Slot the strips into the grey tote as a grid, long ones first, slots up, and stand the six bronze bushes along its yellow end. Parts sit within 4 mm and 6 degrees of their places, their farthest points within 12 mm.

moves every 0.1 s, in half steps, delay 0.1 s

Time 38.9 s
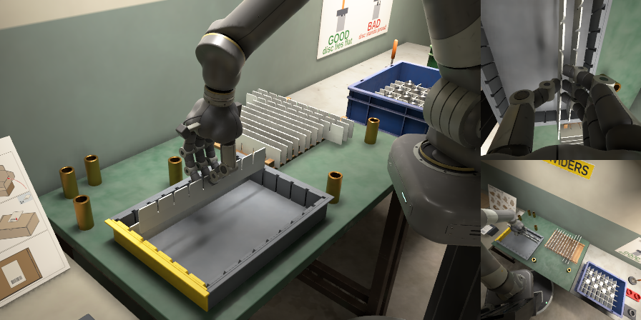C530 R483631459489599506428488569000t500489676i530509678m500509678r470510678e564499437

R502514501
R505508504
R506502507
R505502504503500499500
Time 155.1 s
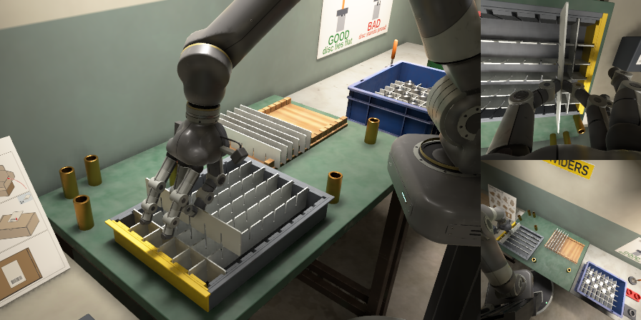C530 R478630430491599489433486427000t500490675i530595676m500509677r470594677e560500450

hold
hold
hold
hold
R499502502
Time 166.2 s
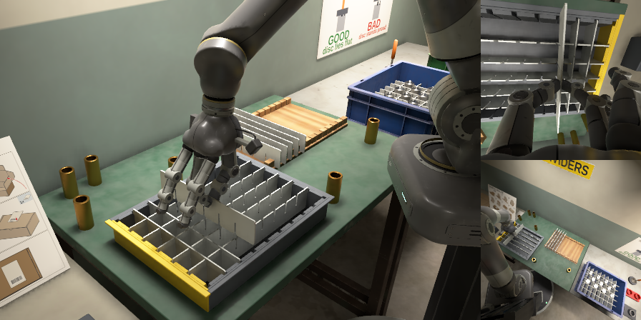C530 R484630437491599489433486427000t500489675i530595676m500508677r470596676e565498454

R499504502501500498500
R499510502
R500516500
R502520501
R502524501
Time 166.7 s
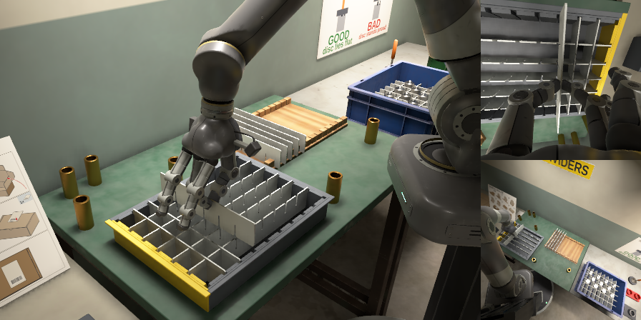C530 R485633438492599489433487427000t500489675i530595676m500508677r470596676e563499454

R500526500
R500526500
R500526500
R499526502
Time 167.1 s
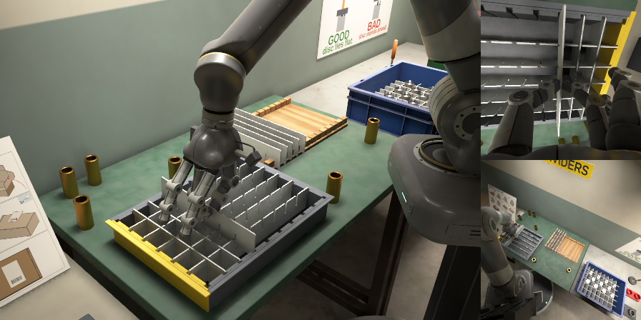C530 R485638437492599489433487427000t500489675i530595676m500508677r470596676e560500454

R497526503
R497526503
R500524500
R500520500
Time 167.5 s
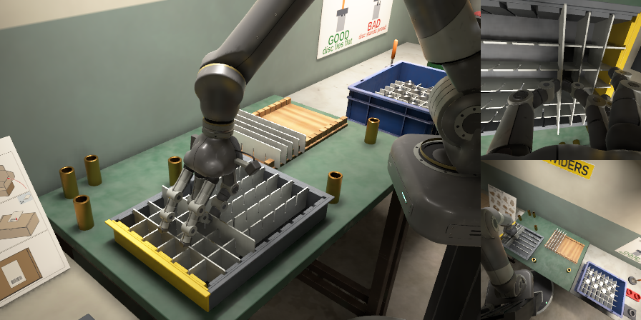C530 R484643438492599489433487427000t500489675i530595676m500508677r470596676e556502455

R500516500502500501500
R500514500
R500512500501500503500
hold
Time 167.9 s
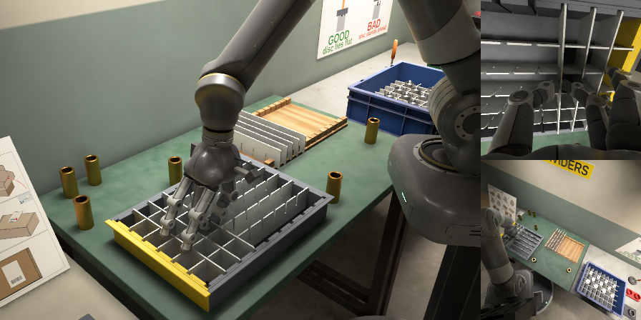C530 R485646437492599490433487427000t500489675i530596676m500508677r470596676e555503455

hold
R500504500
hold
Rt500515493m500474486r500499500
Rt500505498i500499500m500491496
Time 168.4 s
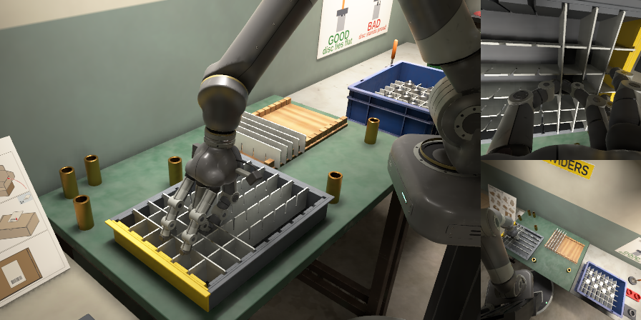C530 R485646438490599489434486427000t500488675i530597675m500508677r470594676e555503455

R500502500t500499500i500500501m500501500r500501500
R500500500t500498500i500500501m500502500r500501500
R500498500t500497500i500499500m500502500
R500488500503500499500t500496500i500502499m500503500
R500474500t500488500i500512492m500513500r500514492
R502450505t500491500i500518489m500511500r500518489
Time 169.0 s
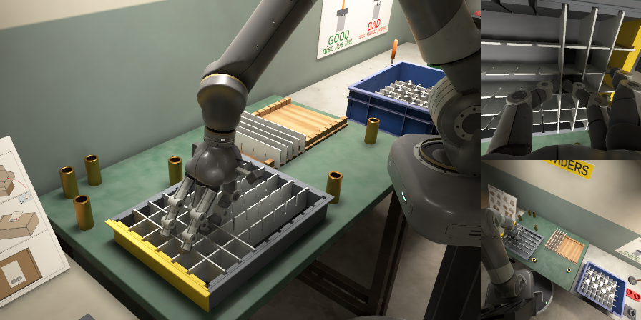C530 R485644438491599490434487426005t500484675i530599675m500512678r470596676e557502454

R507434516i500516490r500522486
R515440543i500515489r500517488
R525460572t500498500i500510492
R533480591t500499501i500507494r500506495
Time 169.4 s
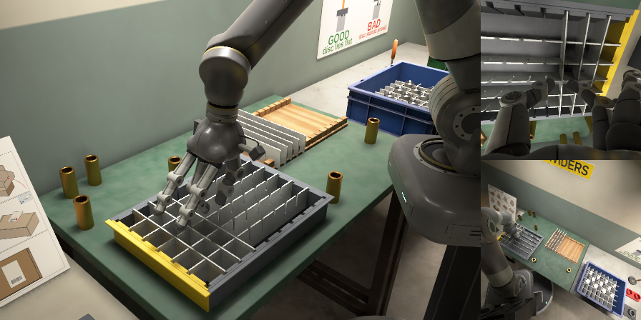C530 R487632444491599491434487426023t500477675i530619662m500522678r470620661e568497456

R537492597i500504496
R536498598i500502498r500502498
R536500598
R535500600
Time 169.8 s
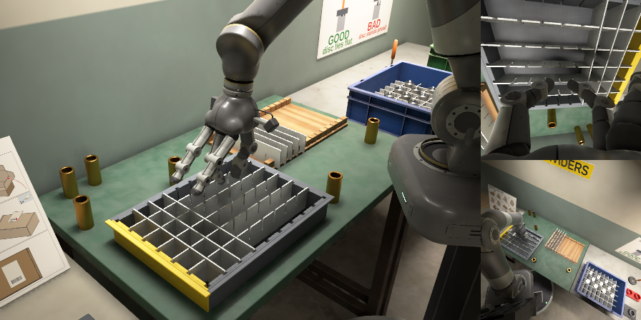C530 R495630465491599490434487426024t500476676i530624657m500522678r470624657e574495461

R538500599
R539500597
R536500598
R536502598
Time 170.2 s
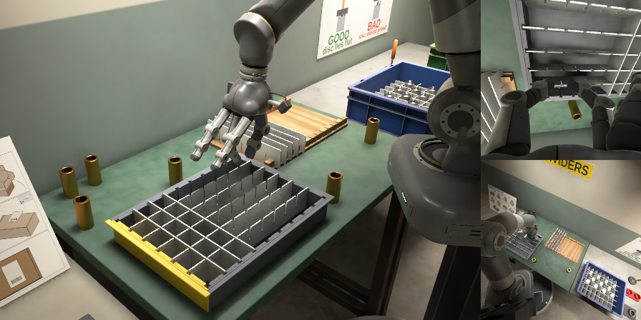C530 R503630487491599490434487426024t500476676i530624657m500522678r470624657e577495466

R536502598
R536500598500500500500
R536500598
R536500598
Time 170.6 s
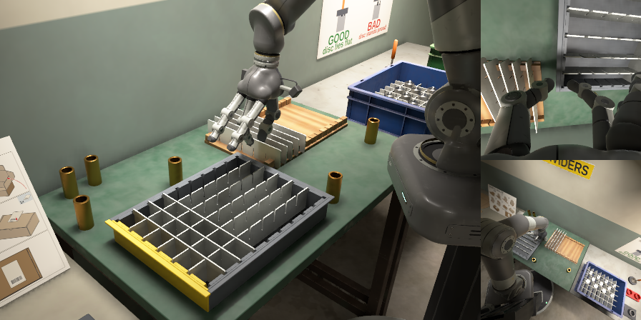C530 R512630509491599490434486426024t500476676i530624657m500522678r470624657e578496474

R536500598
R536500598
R536500598
R535502596500502500500
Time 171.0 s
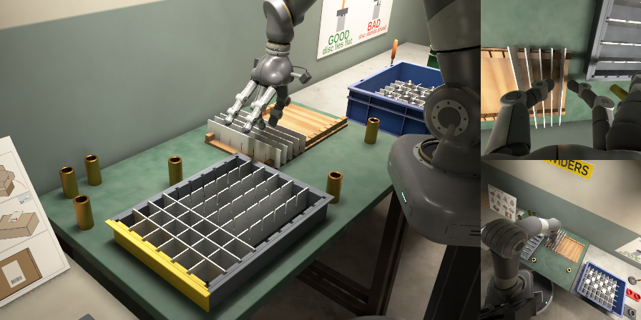C530 R520630531491599490434486426024t500476676i530624657m500522678r470624657e578500483

R533506589
R527514573
R520520553
R512522530
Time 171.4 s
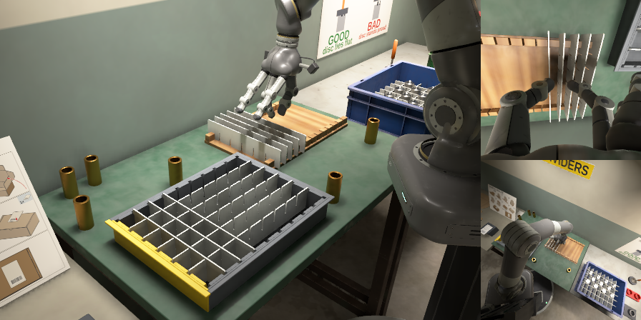C530 R526633549491599489433486427024t500476676i530624657m500522678r470624657e577504492

R506518513
R501510503
hold
hold
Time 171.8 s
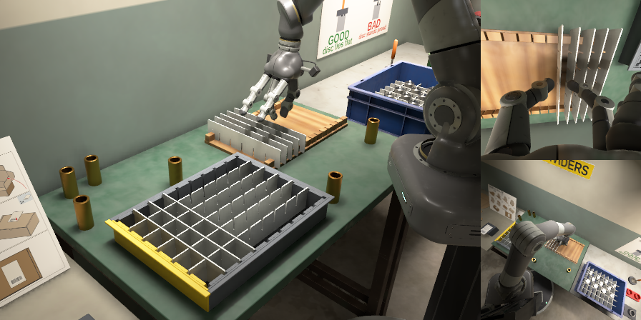C530 R528636552491599489433486427024t500476676i530624657m500522678r470624657e576505494

hold
R489514506t500505500m500496500
R480528512
R482534512500498500500t500505500m500496500
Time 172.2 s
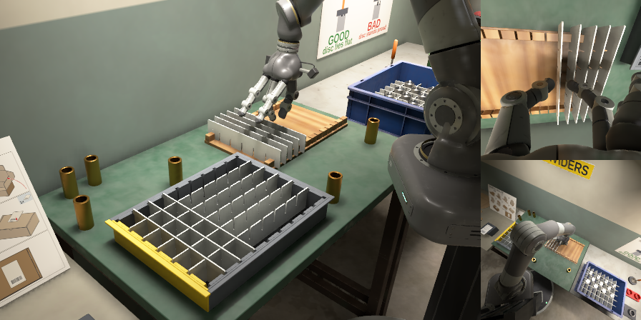C530 R525639553491599489433486427018t500478676i530624657m500520678r470624657e574508497

R490530509t500505500m500495500
R499524504t500505500
R501518503t500505500m500495500
Rt500505500m500495500
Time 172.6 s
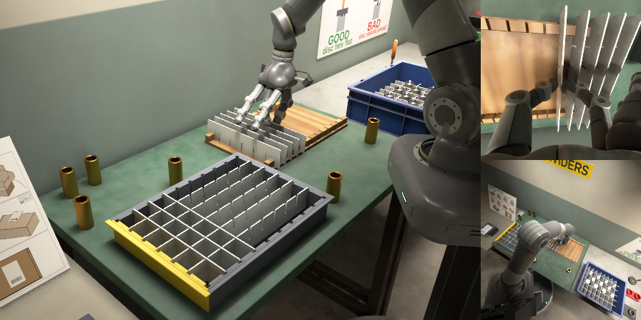C530 R524644554491599489434486426008t500484676i530624657m500515678r470624657e572511500

R498502499t500505500m500496500
R499500497t500505500m500495500
R499500497t500505500m500495500
Rt500504498m500495498
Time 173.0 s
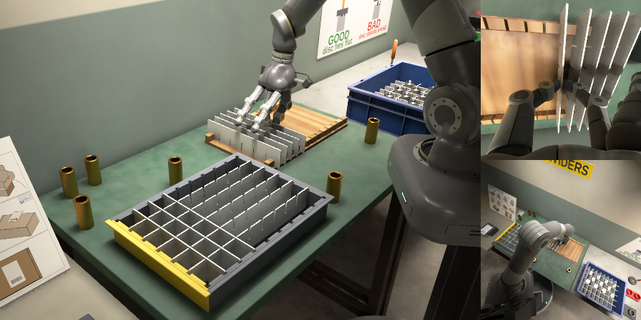C530 R524645554491599490434486426000t500488676i530624657m500511679r470624657e572511500

Rt500512494i500495504m500482491r500495505
Rt500520489i500493506m500470482r500493506
R500498500t500522488i500492506m500467480r500493506
R500486500t500522488i500492506m500467480r500492506
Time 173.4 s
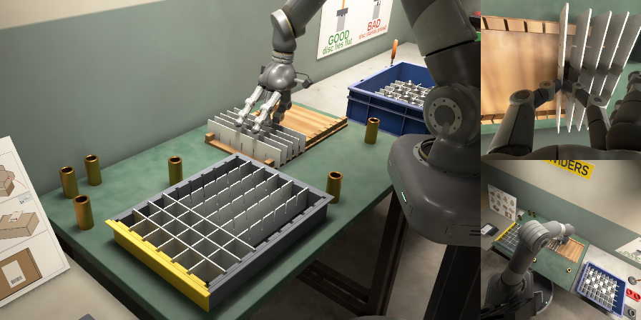C530 R524645554491599490434486426000t500490675i530618662m500509677r470619662e572511500

R500472500i500492506m500467481r500492506
R500450500t500521489i500492505r500492506
R499430497i500492505r500492505
R494424483i500492505r500492505
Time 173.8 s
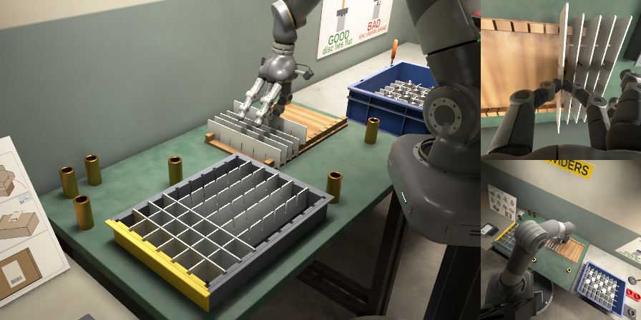C530 R524634554490599490434486426000t500490675i530608669m500509677r470610669e575506495

R489434463i500492505r500493504
R480456436i500492505r500493504
R475478412i500491504r500494503
R471494400
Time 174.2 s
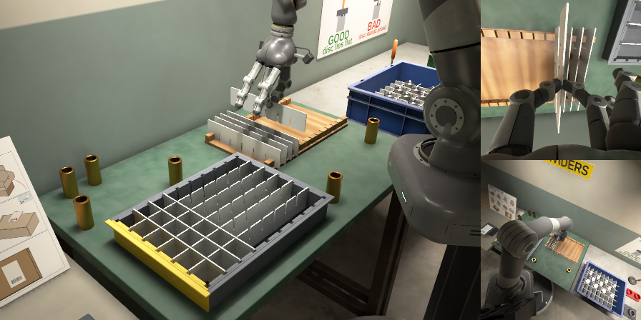C530 R520624541491599490434486426000t500490675i530599674m500509677r470601674e578500484

R470498398i500496502r500496502
R469500399r500496502
R471500400498500499500
R471500400
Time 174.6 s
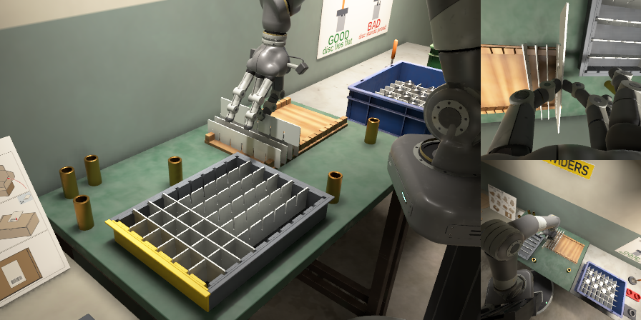C530 R513624518491599490434486426000t500490675i530595676m500509677r470597676e579496474

R470500398
R470500398
R469498399
R471500400498500499500
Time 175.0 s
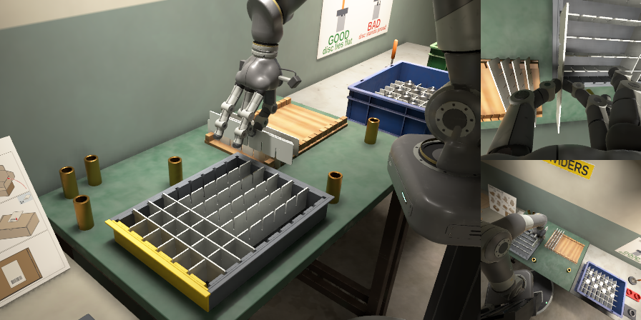C530 R507624496491599490434486427000t500490675i530595676m500509677r470596676e580494466

R470500398
R470500398
R469498399
R471500400
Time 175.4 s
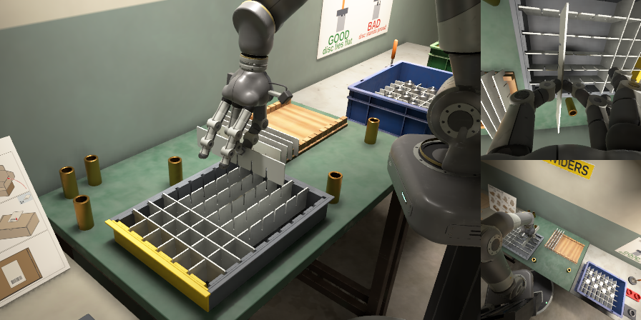C530 R500624473492599490433487427000t500490675i530595676m500509677r470596676e580493460

R470500402
R472500403
R474502410500500500500
R479516429
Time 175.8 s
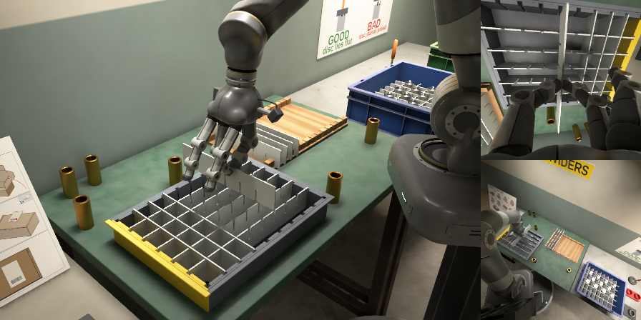C530 R494624452492599490433487427000t500490675i530595676m500509677r470596676e576494456

R485528451
R491528475
R497520490
R501510498
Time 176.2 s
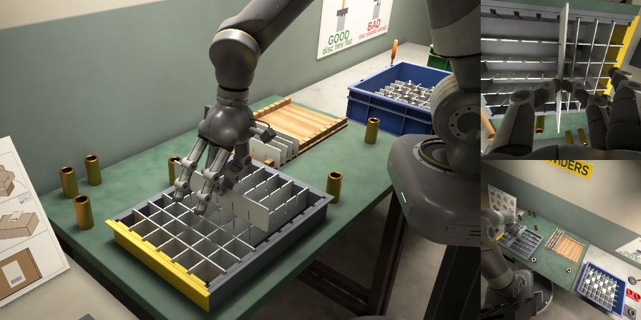C530 R491630445492599490433487427000t500490675i530595676m500509677r470596676e571496456

R502504501
hold
hold
R501504503497500501500
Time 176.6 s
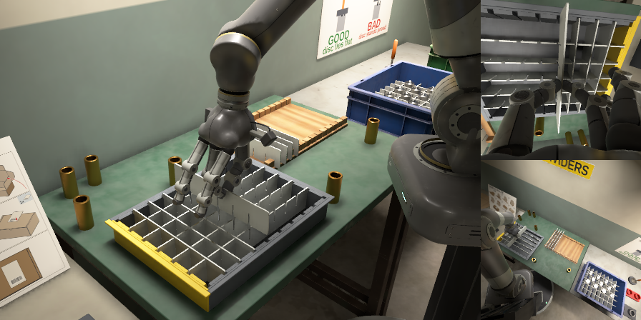C530 R491630445492599489433487427000t500490675i530595676m500509677r470596676e571496456

R503510503
R503516503
R500520500
R498524499
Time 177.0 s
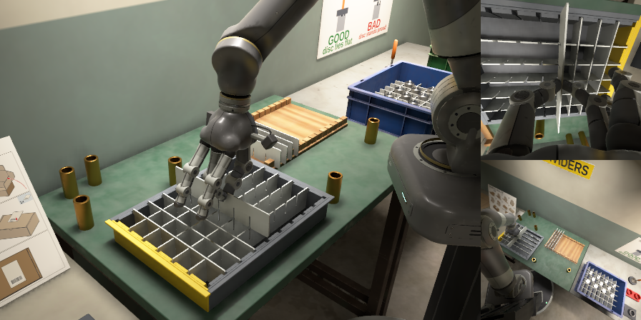C530 R492634446491599488433486427000t500490675i530595676m500509677r470596676e569496457

R500524500
R501524503
R500524500
R500524500
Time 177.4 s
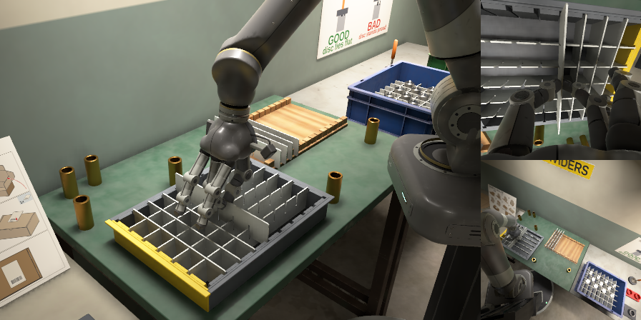C530 R492638446491599488433485427000t500490675i530595676m500509677r470596676e565498458

R500524500
R499524502
R500524500
R503520499
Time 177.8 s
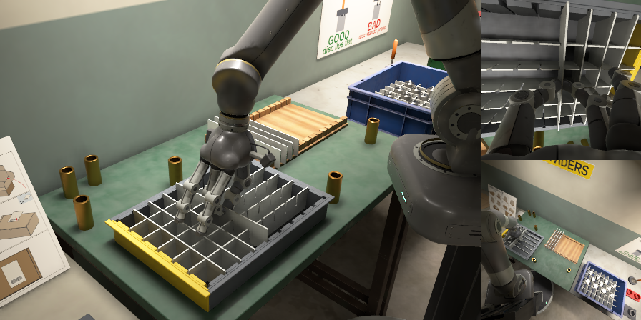C530 R492643446491599488433486427000t500490675i530595676m500509677r470596676e562500459

R500516500501498503500
R500514500
R500512500501500503500
hold
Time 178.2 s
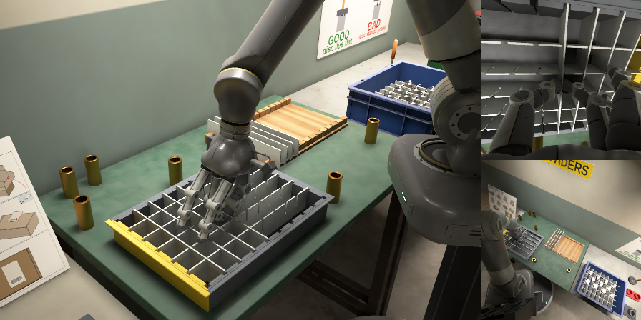C530 R492646445490599489434485426000t500490675i530596676m500509677r470596676e560501459

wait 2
Rt500511495m500482491
R500502500t500499500i500500501m500499500
Rt500498500i500501500m500501500
R500498500t500497500i500499500m500502500
R500488500t500497500i500499500m500503500
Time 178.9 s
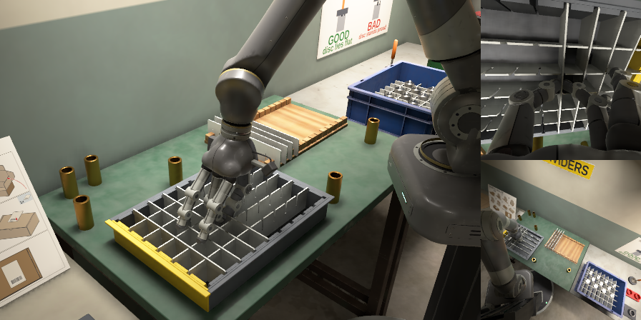C530 R492646445489599489434485426000t500488675i530597676m500511678r470596676e560500459

R499472502t500491500i500508495m500508500r500508496
R500446504501504498500t500489500i500517490m500510500r500517490
R503428510501508498500i500519489r500517490
R504440523500520500500i500518488r500516489
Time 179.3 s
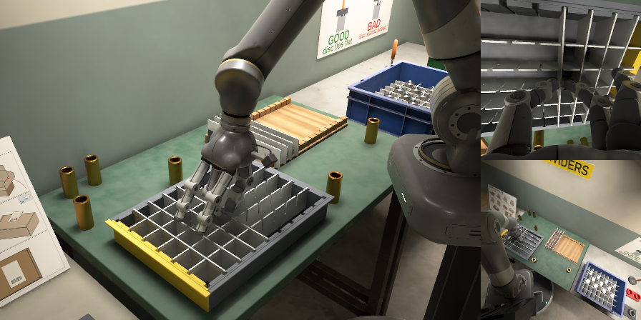C530 R492638446490599489432485428017t500480675i530607670m500519678r470607670e568497457

R506462539501530498500i500513490r500514490
R507484546501536498500i500508493r500510492
R505494547501538498500i500505495r500507494
R507500546501538498500t500499500
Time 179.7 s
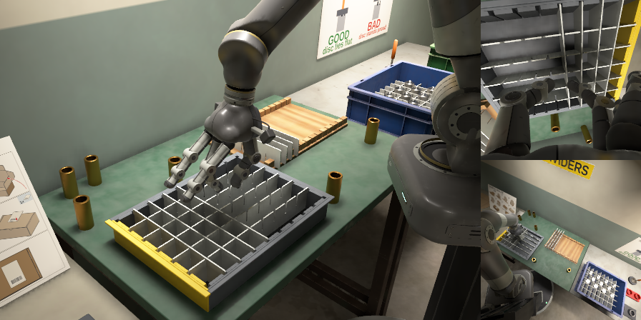C530 R493630455488599492418486445023t500476675i530622659m500522678r470622659e574494456

R507500546503538499500
R507500546503536499500i500501499
R507500546501536498500
R507500546501538498500
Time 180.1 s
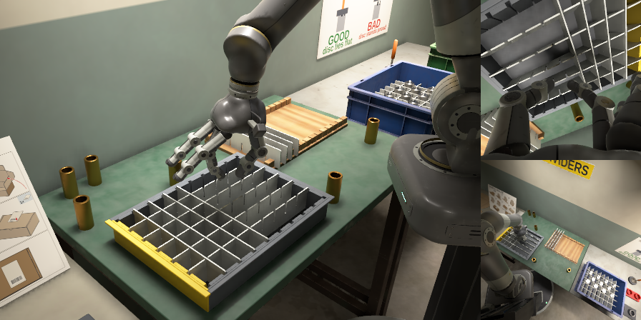C530 R495630465488599496405487471024t500476675i530624657m500522678r470625657e575494457

R507500546501538498500
R506500543501536498500
R506500545501536498500
R507500548501536498500
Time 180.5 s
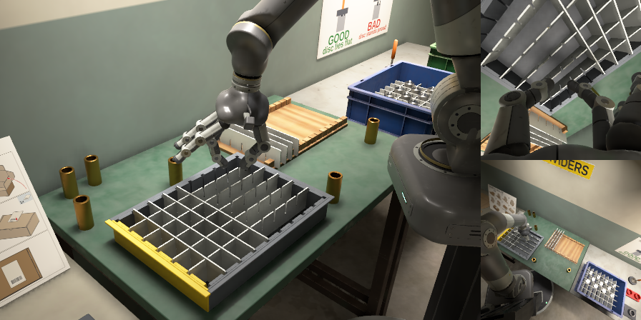C530 R496630475488599500401488499024t500475675i530624657m500522678r470625657e574494458

R507500548500538500500
R507500546500538500500
R507500546501536498500
R506500545501536498500
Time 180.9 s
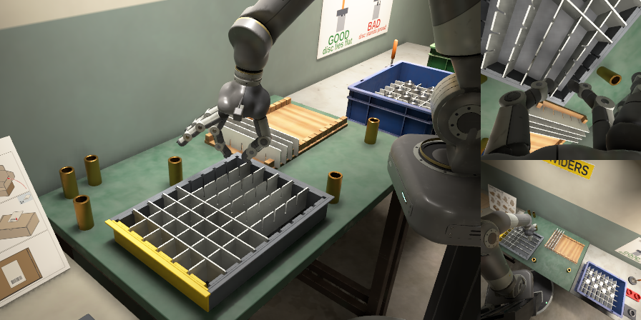C530 R498630486489599503405489528024t500475675i530624657m500522678r470625657e573495459

R506500545501538498500
R507500546501538498500
R507500546500536500500
R507500546500536500500
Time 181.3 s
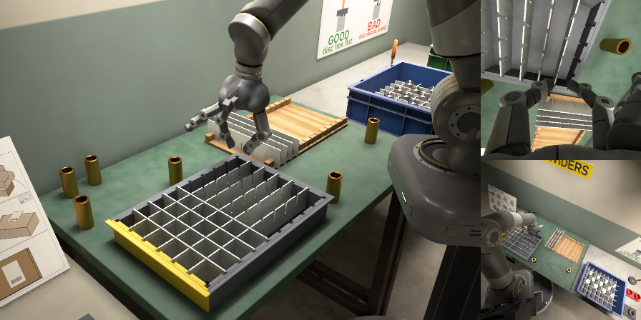C530 R500630496492600505416490554024t500475675i530624657m500522678r470625657e571496460

R507500548501536498500
R505500547501538498500
R506500545498538499500
R507500546498536499500
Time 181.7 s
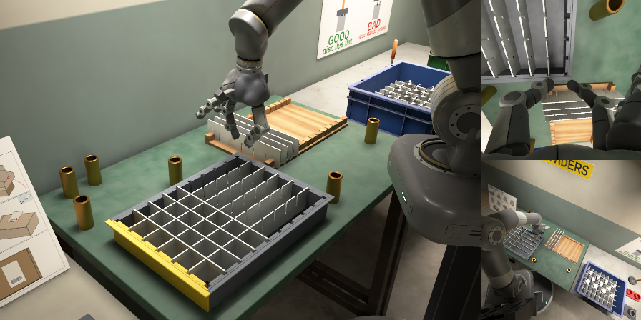C530 R501630506494600507435491576024t500475675i530624657m500522678r470625657e568497462

R507500546500536500500
R507500548500538500500
R507500546500536500500
R505498547500536500500
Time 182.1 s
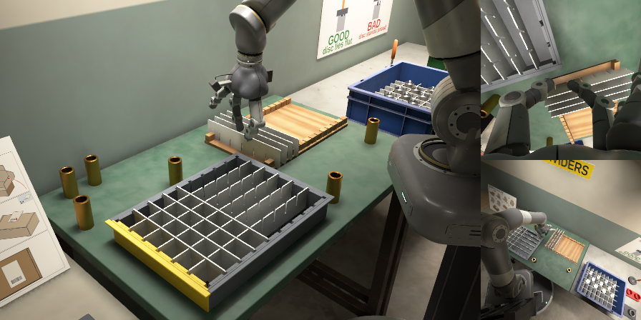C530 R503630517497600507459492591024t500475675i530624657m500522678r470625657e565499465

R507500546498538499500
R506500545500538500500
R507500548500536500500
R507500546500536500500
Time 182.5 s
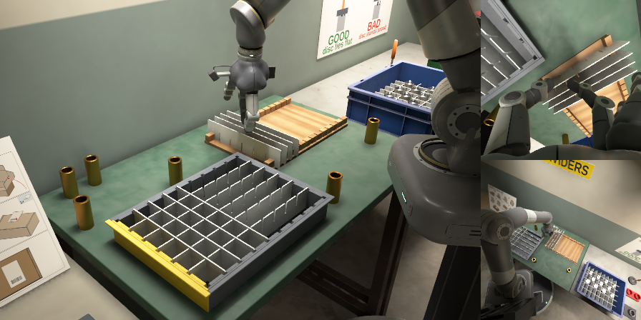C530 R504630527499600507487493599024t500475675i530624657m500522678r470625657e561502468

R507500548500536500500
R506500545498536499500
R507500548498538499500
R507500548500538500500
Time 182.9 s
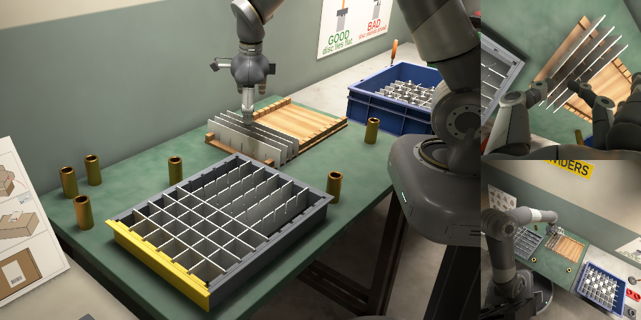C530 R506630537501600505515494599024t500475675i530624657m500522678r470625657e556505472

R507500546500536500500
R507500546499536502500
R507500548499536502500
R507500548500536500500
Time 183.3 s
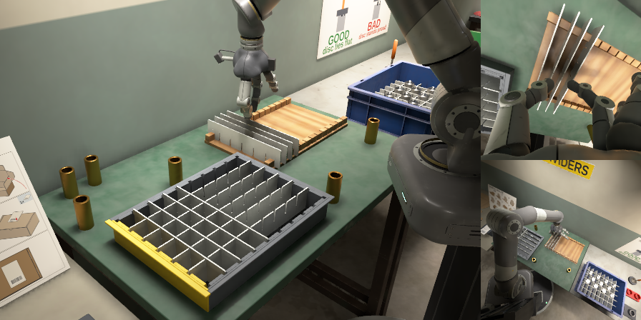C530 R507630548502600504543495590024t500475675i530624657m500522678r470625657e552509476

R506504543500534500500
R505512536499530502500
R503520529501524503500
R502524516500514500500
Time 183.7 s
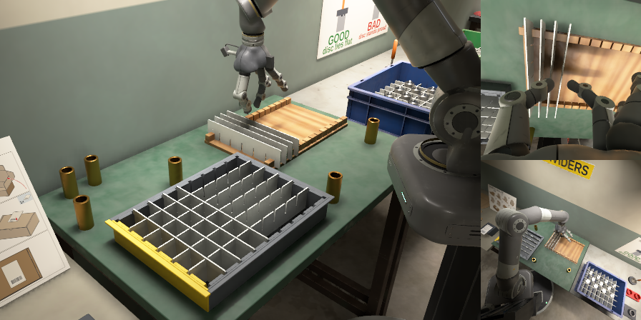C530 R509632557502600503564496577024t500475675i530624657m500522678r470625657e548514480

R501520507
R501510503
R500502500502500501500
hold
